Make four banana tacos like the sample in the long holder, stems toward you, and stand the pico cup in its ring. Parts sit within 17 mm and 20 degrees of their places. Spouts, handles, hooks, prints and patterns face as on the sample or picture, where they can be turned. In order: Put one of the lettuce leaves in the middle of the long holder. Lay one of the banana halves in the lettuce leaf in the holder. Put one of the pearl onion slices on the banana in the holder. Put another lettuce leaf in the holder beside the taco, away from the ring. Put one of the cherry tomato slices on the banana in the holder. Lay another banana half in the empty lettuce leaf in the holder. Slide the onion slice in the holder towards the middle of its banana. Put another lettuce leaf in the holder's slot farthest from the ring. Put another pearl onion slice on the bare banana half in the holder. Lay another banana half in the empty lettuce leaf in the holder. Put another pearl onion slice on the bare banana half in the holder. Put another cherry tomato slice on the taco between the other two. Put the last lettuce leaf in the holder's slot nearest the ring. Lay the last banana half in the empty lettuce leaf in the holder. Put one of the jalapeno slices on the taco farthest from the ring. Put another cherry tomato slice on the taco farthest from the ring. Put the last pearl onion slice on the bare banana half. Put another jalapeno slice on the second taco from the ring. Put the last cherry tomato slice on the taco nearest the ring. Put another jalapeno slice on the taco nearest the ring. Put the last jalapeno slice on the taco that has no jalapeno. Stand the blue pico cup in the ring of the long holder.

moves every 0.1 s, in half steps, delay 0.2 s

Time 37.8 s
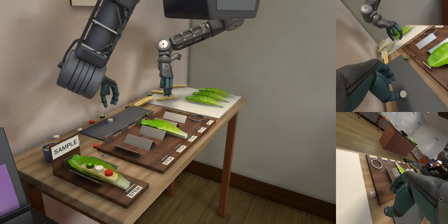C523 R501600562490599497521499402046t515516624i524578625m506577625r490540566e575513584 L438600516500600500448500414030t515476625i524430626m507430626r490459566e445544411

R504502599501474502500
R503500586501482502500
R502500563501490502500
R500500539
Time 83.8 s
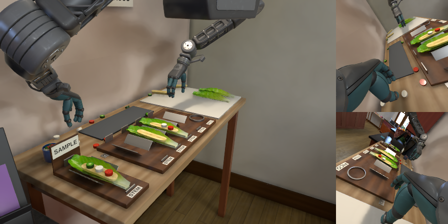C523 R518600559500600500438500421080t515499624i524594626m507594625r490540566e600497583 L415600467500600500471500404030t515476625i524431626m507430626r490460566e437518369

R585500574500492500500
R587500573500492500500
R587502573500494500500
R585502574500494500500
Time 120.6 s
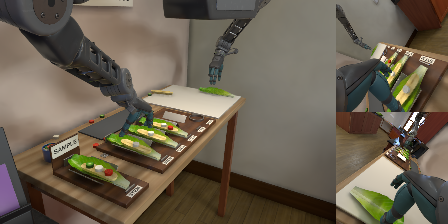C523 R574600615500600500447500415085t515497624i524597626m506597626r490540566e606489581 L474599449477594525428500431096t515512623i523395624m506397626r490460566e446501352

L488500503500498500500t500488501i500514501m500512500
L473502508497496499500t500487501i500514500m500512500
L453502517493490494500t500488501i500511500m500513501
R500500500 L434502523488482488500i500511500m500512500
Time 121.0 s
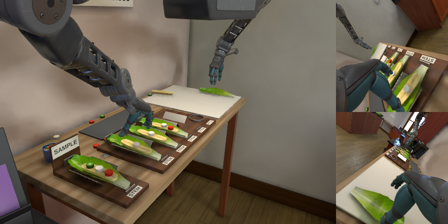C523 R574600615500600500447500415085t515497624i524597626m506597626r490540566e606489581 L471599449477594524429500430082t515503625i523407626m506405625r490460566e445500352

L422502526486474482500t499496498i500513500m500512500
L418502528485472481500t499492499i500511500m500512500e480514520
L416502528487472480500t500490500i500512500m500512500e487520519
L416502528487472480500t500488500i500505500m500512500
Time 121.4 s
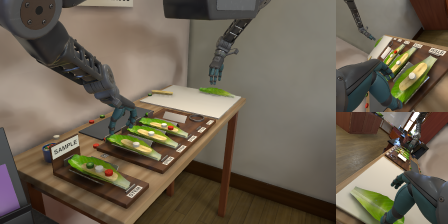C523 R574600615500600500447500415085t515497624i524597626m506597626r490540566e606489581 L456599454484598511441500420059t515494624i523421625m506419625r490460566e439502357

L418502528488474479500t500489500i500505500m500506500
L425502524490476483500t500490500i500504500m500504500
L443502519494484487500t500499500i500503500
L462500513t500497499i500505499m500504499r500499498
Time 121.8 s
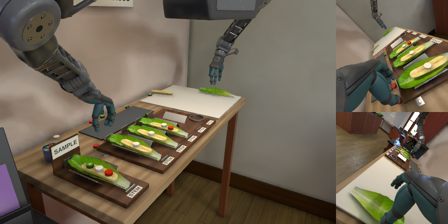C523 R574600615500600500447500415085t515497624i524597626m506597626r490540566e606489581 L440600459497600501456500410036t515481624i523429625m506430625r490460566e437507361

L481500506499498498500t500499500i500501500m500501500r500500501
Lt500494499i500502499m500502499r500500499
Lt500497500i500499500m500498500r500500501
Lt500497500i500501500m500500499
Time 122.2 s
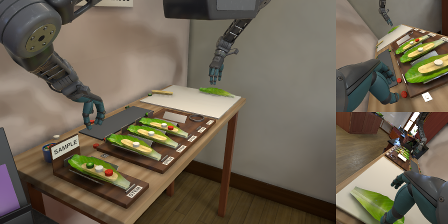C523 R574600615500600500447500415085t515497624i524597626m506597626r490540566e606489581 L435600461500600500460500409031t515478624i523432625m506432625r490460566e436509363

Lt500501501i500498501m500498501r500500501
Lt500497500i500501500m500501500r500500499
Lt500500501i500499500m500499501r500500501
Lt500499500
R500502500 L500502500t500501500r500500501
R501512502 L500514500
R500526504499502498500 L500528500
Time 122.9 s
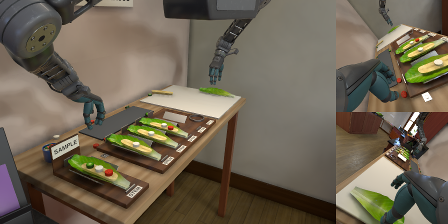C523 R574600615500600500447500415085t515497624i524597626m506597626r490540566e606489581 L435600461500600500460500409029t515475625i523431625m506431625r490460566e437509363

R501546508 L500552500
R500562511500504500500e464556503 L500568500
R500562509 L500568500
R499550507 L500556500
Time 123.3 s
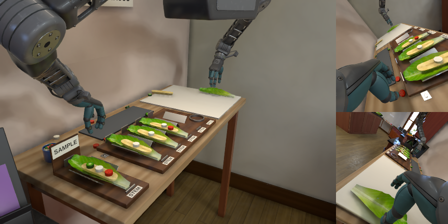C523 R574607616500600500446500416085t515497624i524597626m506597626r490540566e602497581 L435608461500600500460500409030t515476624i523431625m506431626r490460566e439516365

R501540502 L498542501
R502532499t500506500i500495500m500495500 L502532499t500495500i500504500m500505500
R500518500t500512500i500488500m500489500 L500520500
R500508500t500512500m500489500 L499510498t500495500i500504500m500506500
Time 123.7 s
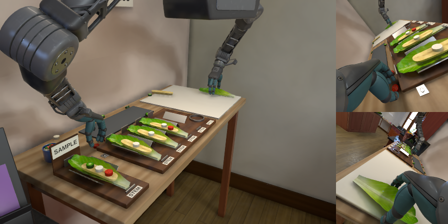C523 R574617617500600500445500416085t515497624i524597626m506597626r490540566e596506581 L435619461500600500460500409030t515476624i523431625m506431626r490460566e442522368

Rt500512500i500489500m500488500 Lt500495500i500504500m500506500
Rt500512500i500489500m500488500 Lt499495500i500504500m500505500
Rt500512500i500488500m500488500 Lt499495500i500504500m500506500
Rt500512500i500495500m500489500 Lt499499499i500505500m500500499
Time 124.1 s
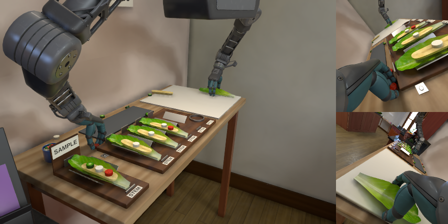C523 R574618618500600500445499416065t515506624i524584626m507587625r490540566e595507581 L435620461500600500460500409020t516472625i523436625m507438626r490460566e442522369

Rt500499500i499500500m500495500 Li500505500
Rt500499500i499498500m499500500 Lt499495499i500501500m500502499
Rt501503500i499496500m500500499r500500499 Lt499490498i500501499m500505499r500500498
Rt501505500i500495500r500500497 L501504497r500500497
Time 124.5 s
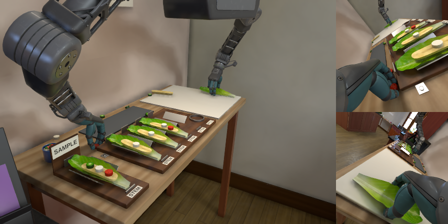C523 R574618618500600500445500416050t515513624i524579626m507575625r490540566e595507581 L435620461500600500460500409018t516473625i524440626m507439625r490460566e442522369

R499506498t501506500m500498500 L502500499
Rm500498500r500500497 L502492499i499502499r500500497
Rt500506499i499495499r500500497 L501482497t500492498r500500497
L499468498
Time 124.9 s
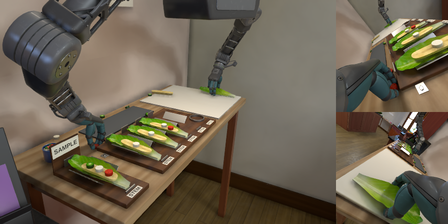C523 R574618618500600500445500416049t515513624i524578626m506575625r490540563e595507581 L435620461500600500460500409016t516470625i524439625m507440626r490460564e442522369

L502442499m499505498r500499497
Rt500505500i500495500m500498500r500501498 L509420500
L537420499500504500500
L570436504500510500500
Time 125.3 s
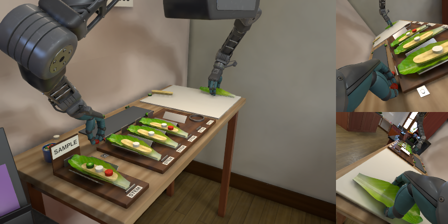C523 R574618618500600500445500416045t515516623i523576625m506574625r490540561e595507581 L436611461500600500460500409015t516470624i523439625m506440626r490459560e439515365

R501500497 L596464505500518500500
R501496497 L608486507500524500500
R501484497t500504500i500496500m500498500r500501499 L614498506500526500500
R500468500t500504500i500497500m500497500 L615500508500526500500
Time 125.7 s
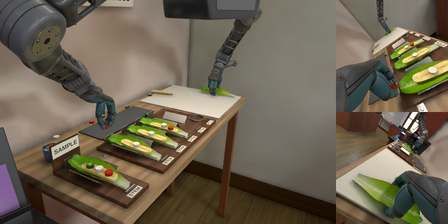C523 R574618618500600500445500416041t515517624i524574625m506573625r490541559e596506581 L451600462499600500452500413014t516469624i523439625m506440625r490459559e440512362

R501440502t501504500i500497500 L613500507499526498500
R497418497t501504500i500497500m500497500 L611500508499526498500
R488408477t500503500 L604500507500522500500
R473418453r500500501 L595500506502518499500
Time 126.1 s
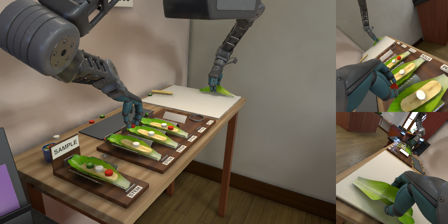C523 R574609617500600500445500416035t515520624i524570625m506571625r490542558e603495581 L474600463500600500436499423014t516469624i523439625m506440625r490459559e446521364

R456448425i500498500m500498500r500499502 L569500502499512498500
R443478411t500501500r500499503 L543500503
R438496400i500499500r500499503 L518500501
R440500400498498501500m500499500 L506500499
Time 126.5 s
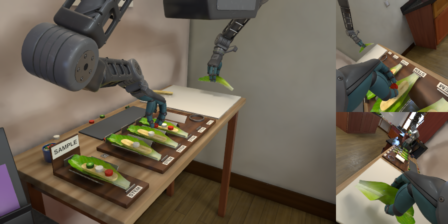C523 R567595607500600501445501416033t515521624i524569625m506569625r490541560e610480580 L491600464500600500428500431014t516469624i523439625m506440625r490459559e452527366

R441500402t500501500r500500502
R440500404r500500502
R442500403
R441500402t500501500
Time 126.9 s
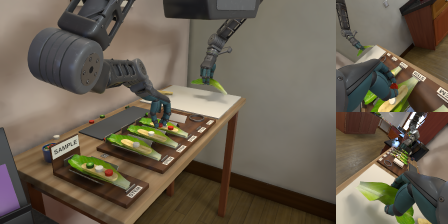C523 R554595586500600500446500416034t515520624i524569625m506569625r490541563e611477580 L493600464500600500428500431014t516469624i523439625m506440625r490459559e453527366

R439498402r500500501
R439498402500498500500
R439500402t500501500
R440500404
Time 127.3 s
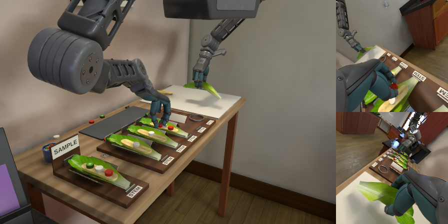C523 R542595566500600500446500416034t515520625i524569625m506569625r490541564e610481580 L493600464500600499428500431014t516469624i523439625m506440625r490459559e453527366

R442500403498500501500
R442498403e474552505
R441498402498498501500e469560503
R439498402
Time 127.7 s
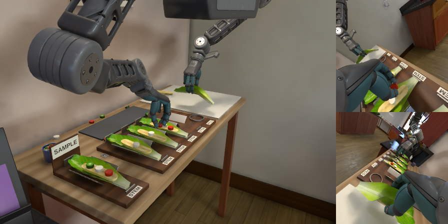C523 R530595546500600500447500415034t515519625i524569625m506569625r490541565e606491581 L493600464500600499428500431014t516469624i523439625m506440625r490459559e453527366

R441500402
R442500403
R445500411
R451500419
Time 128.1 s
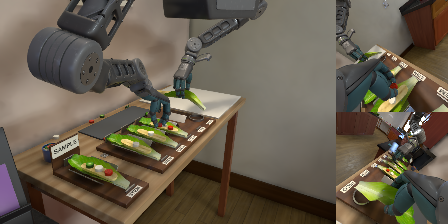C523 R517595526500600499448500415034t515519625i524569625m506569625r490541565e598507580 L493600464500600499428500431014t516469624i523439625m506440625r490459559e453527366

R464500439
R477500462
R491500484
hold
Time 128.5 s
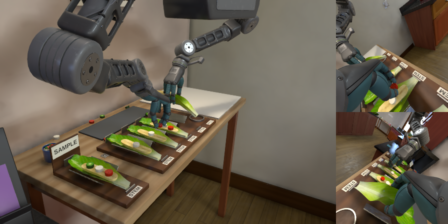C523 R508595511500600500448500415034t515519625i524569625m506569625r490541565e590518576 L493600464500600499428500431014t516469624i523439625m506440625r490459559e453527366

R500500500
hold
L500500500501500502500
hold
hold
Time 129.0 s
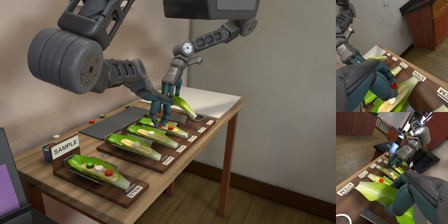C523 R507595510500600499448500415034t515519625i524569625m506569625r490541565e590519575 L493600464500600500428500431014t516469624i523439625m506440625r490459559e453527366

hold
R500508500 L498514501
R501520502 L498526501
R502538504 L500534500
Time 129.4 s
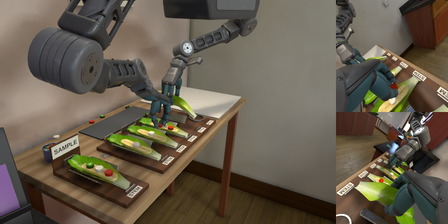C523 R507595510500600499448500415034t515519625i524569625m506569625r490541565e590519575 L493600464500600500428500431014t516469624i523439625m506440625r490459559e453527366

R501552506 L500536500e511512506
R501556506 L500532500e511510506
R502550505 L500526500t499495499m500504498e509508505
R501540502 L500516500t500498500i500501500m500501500
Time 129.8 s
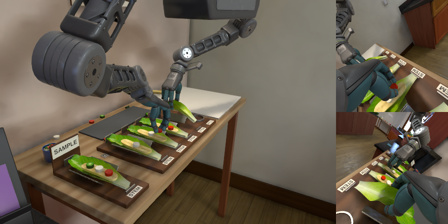C523 R507604511500600499448500415034t515519625i524569625m506569625r490541565e589522574 L493607464500600500428500431014t516469624i523439625m506440625r490459559e455530368

R501532502 Lt500501500i500499500m500499500
R498524501 Lt500503500i500496500m500496500
R498518501t500501500 L500500500t500505500i500494500m500495500
R500512500 Lt500506500i500493501m500490500r500501503
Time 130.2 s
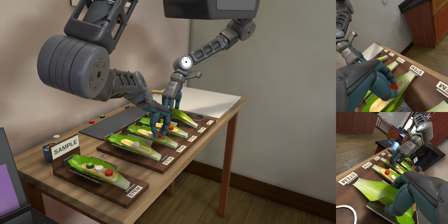C523 R507612511500600499448500415034t515519625i524569625m506569625r490541565e587524572 L493610464500600500428500431017t516471625i523439625m506439626r490459559e455530368

Rt500499500i500501500m500501500 L500500500t499503500m500493500r500501505
R503504501t500496500i500504500m500504500 L500496500i500497500r500501505
R503502503t500493500i500506500m500506500 L500490500r500500504
Rt500481500i500519500m500518500r500500501 L500484500
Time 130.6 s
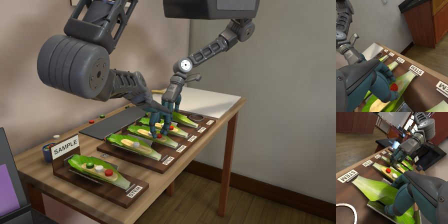C523 R507613511500600499448499415035t515520625i524569625m507570625r490541565e587525572 L493610464500600500428500431030t516476625i523432626m506431625r490460563e455530368

R503500503t500475499i500518500m500518500 L500478500
R504498505502500499500t501472499 L503466501
R504498505t501471497i500511499m500511500 L503456501
R504500505t500470496i500510499m500509500r500499501 L502460499
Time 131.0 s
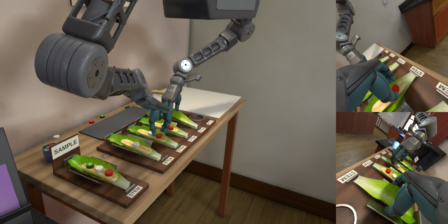C523 R507613511500600499448499415051t515516625i523582626m506583625r490541565e587525572 L493606464499600500428500431030t515476625i523431625m506430625r490459566e454529367

R505500506t500470495i500511499m500509500 L501472502
R505498506t500471495i501511499m500509500 L503486501
R506496508i501510499
R507490510t500475494i501501500m500501500
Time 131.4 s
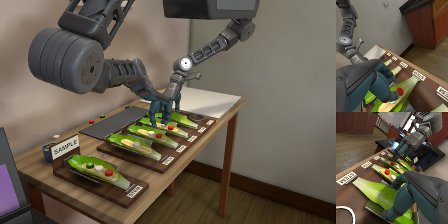C523 R507611510500600499448499415068t516506625i523589625m506590625r490540566e587524572 L493599464499600500428500431030t515476625i523431625m506430625r490459566e453527366

R501480502t499509502i500496501m500495501 L501500502
R497484497t499519504i500495501m500495500
Rt499520504
R500498500
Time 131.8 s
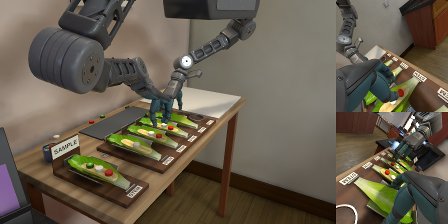C523 R507608511500600500448500415090t515487622i524593625m506593625r490540566e588523573 L493599464500600500428500431030t515476625i523431625m506430625r490459566e453527366

Ri500499500
hold
Rt500501500
Lt500501500i500498501m500501500
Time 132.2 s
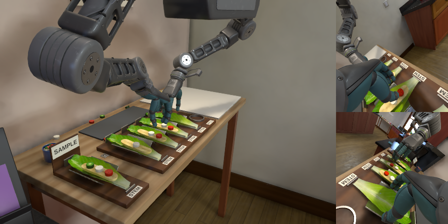C523 R507608511500600500448500415072t515503624i524590625m506591625r490540566e588523573 L493599464500600500428500431030t515476625i523431625m506430625r490459566e453527366

Lt500509501i499489502m499509494
Lt499521502i496477502m499519478
Lt500531499i495472499m500525460
Lt501528497i495474496m501516459
Lt501518496i495485496m501505475
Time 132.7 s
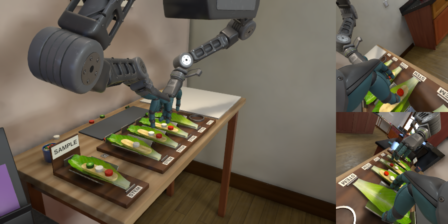C523 R507608511500600500448500415072t515504624i524590625m506591625r490540566e588523573 L493599464500600500428500431049t514494627i520410627m505450604r490459566e453527366

Lm501501490
Lm500501495
Lt500501500
Lm500500497
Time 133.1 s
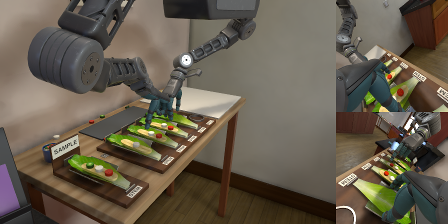C523 R507608511500600500448500415072t515504624i524590625m506591625r490540566e588523573 L493599464500600500428500431071t515512623i515395624m506456578r490459566e453527366

Lt500498501i500501501
R500492500 L499500507t500483502i500518502
R500482500t500502500i500499500m500499500 L496500519
R499462512t500513500i500488500m500488500 L492502545502498499500
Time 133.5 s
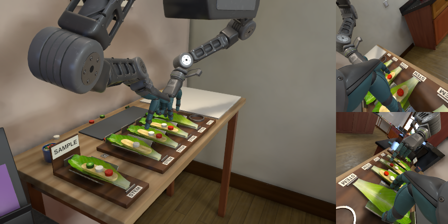C523 R507608511500600500448500415072t515504624i524590625m506591625r490540566e588523573 L493599464500600500428500431066t515509624i515399625m506456575r490459566e453527366

R498442525 L486502572503494503500t500491499i500510499
R495442553501498502500t500501500i500498500m500496500 L482500593504490505500t500490500i500511500
R492464580502496504500t501505500i500499500m500499500r500500498 L478500604505488506500t500487500i500512500
R489486599502494505500t500502500i500497500m500497500r500501500 L478502608505488506500t500488500i500510500
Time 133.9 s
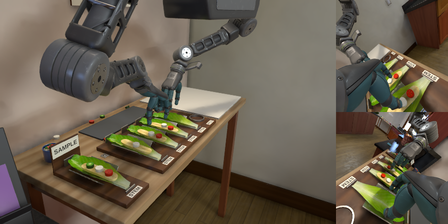C523 R507598516500600500448500415051t515514624i524580625m506580625r490540566e590517577 L490599478498600502430500428039t515492624i515418625m506456575r490459566e456536375

R488498606503492507500i500495500m500497500r500500499 L478502608508488508500t500490500i500505500
R489504608505490506500t500504500i500496500m500496500r500501498 L478502608508486508500t500501500i500503500m500500499e528544584
R488506606505490506500t500502500i500499500m500499500r500499500 L478502608506486508500t500498499i500507499m500500497r500500498
R488506606504490509500t500506500i500497500m500497500r500500499 L478502608505486506500i500502500m500500499r500500501
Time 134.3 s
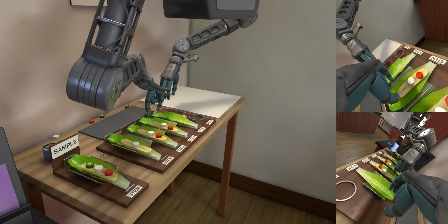C523 R504596537495600503453500412047t515516624i524578625m506579625r490540565e592508581 L486600500493600506437500422023t515480625i515427625m506456574r490459566e460546392

R489506608504490509500t500499500i500499500m500499500r500500502 L478500608506486508500t500493499i500505499m500500499r500500499
R488506606504490509500i499500500 L478500604505488506500t500501500i500498500m500500502r500500501
R487506604504490509500i500501500m500501500 L481502596505490506500t500499500
R488506606504490509500 L484502577t500501501
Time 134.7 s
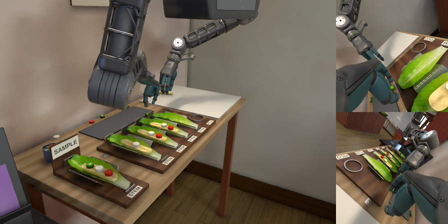C523 R502597560489599504459500409043t515518624i524576626m506577625r490540566e592506583 L481600523487599508445500417018t515477624i515431625m506457573r490459565e464552411

R490506605505490506500 L490500551
R490506605505490506500 L494500527501498502500
R487506604504490509500
R488506606504492509500e461512506
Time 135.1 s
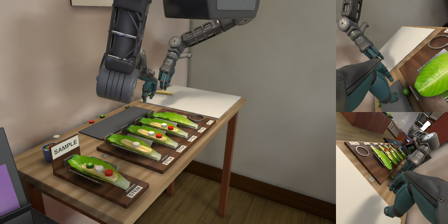C523 R500598582483598506466500406045t515517624i524577626m506577625r490541566e588508583 L478600535485599509447500415021t515478625i515429625m506457574r490459566e465552422

R489506608504492509500e453512508
R488506602503492507500
R489506593
R491504574503498501500 L500500500
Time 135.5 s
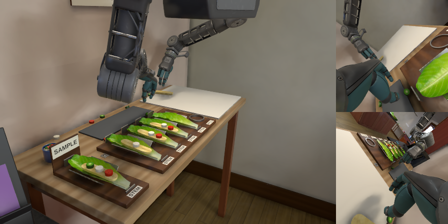C523 R497599604476597506472499404045t515517624i524577626m506577625r490541566e578511584 L479600535485598509448500415021t515478625i515429625m506457574r490459566e465552422

R494502551503498501500
R499502527
hold
hold
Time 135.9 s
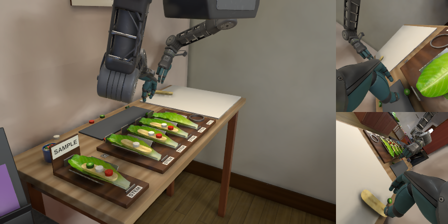C523 R496600615475597506474500404045t515517624i524577626m506577625r490541566e570513585 L479600535485598509448500415021t515478625i515429625m506457574r490459566e465552422

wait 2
R502502499 L500502500
R503512501 L500512500
R503526501 L499528498
R503546501 L499550498
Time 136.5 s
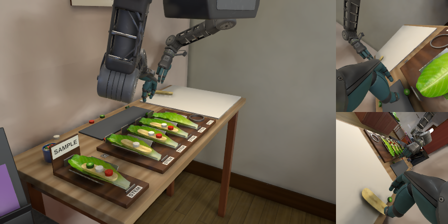C523 R496600615475597507473500404045t515517624i524577626m506577625r490541566e570513585 L478600535485598509448500415021t515478625i515429625m506457574r490459566e465552422

R503558501 L499566498
R503558501 L502566499
R501548502 L502556499
R500538500 L500542500
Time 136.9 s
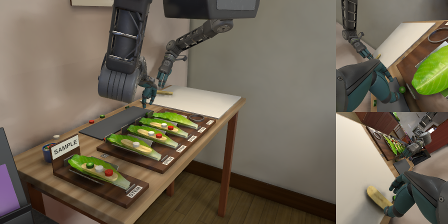C523 R497610615475597507473500404045t515517624i524577626m506577625r490541566e563518582 L478611535485598509448499415021t515478625i515429625m506457574r490459566e466552423

R498530501t500506500i500494500m500494500 L500532500t500493500i500503501
R500518500t500512500i500488500m500488500 L500518500
Rt500512500i500488500m500488500 L500508500i500504500
R503504501t500503500i500498500m500499500r500500499 Lt500494500i500507500
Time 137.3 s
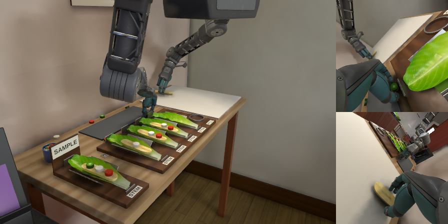C523 R497618615475597507473500404040t515519624i524574626m506575625r490541566e557521580 L478620535485598509448499415017t515476625i515430626m506457574r490459566e467552424

Rt500504499i500499499m500500499r500500497 L500502500t500495500
Lt500495500i500506500
Rt500507498i500496499m500495499r500500497 Lt500498499i500504499
Rr500500497 Lt500494498i501507498m500500498r500500499
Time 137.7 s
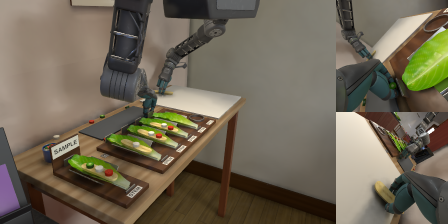C523 R497618616475597507473500404029t515526624i524568625m506570625r490541564e556521579 L479620535485598509448500415009t515470625i515435626m506457574r490459566e467552424

Lm500500497r500500497
Rr500500497 Lt500492498i501508498
R500502500r500501498 Lt500493498i501507498m500500497r500500497
R500498500 Lm500500497r500500497
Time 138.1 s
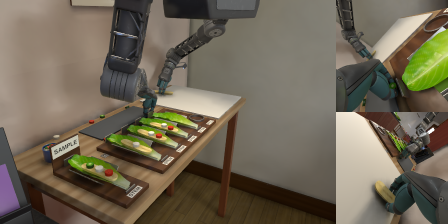C523 R497618616475597507473500404027t515526624i524568625m506568625r490541561e556521579 L478620535485598509448500415008t515469624i515436626m506456572r490459564e467552424

R502492499 L499500498m500500497
R502480499 L499496498m500500497r500499498
R500466500t501504500m500498499 L500490500t501495499m500500497
R500442496e554468522 L501478502i501506499m500500499e505502496
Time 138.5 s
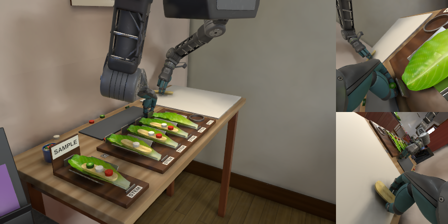C523 R497617615475597507473500404027t515526624i524567625m506568625r490542559e559521580 L478620535485598509448500415007t515468624i515436625m507456569r490459561e467552424

R503422483i499498500r500500501 L501466502e504502494
R509428452t500506499 L501444497i500505499e497500488
R511450416498502501500i499497500m500497500 L497424488e489498481
R510474390498506501500t500507499r500500499 L490424458498500496500e483496457
